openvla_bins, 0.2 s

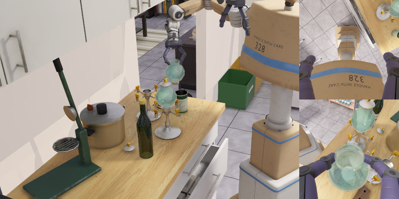R 134 -198 2058, 4 93 -38, -100 5 2, 45, tips 0 -30 145, 0 31 146. L 337 -285 1540, 6 89 46, -53 -36 77, 126, tips 0 75 146, 0 -74 147. Base. Camera 1082, -6 -89 -46

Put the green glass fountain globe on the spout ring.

91 127 119 123 153 144 60 128 128 128 128 128 128 128 128 128 128 128 128 255 128 128 128 128 128 128 128 128 128
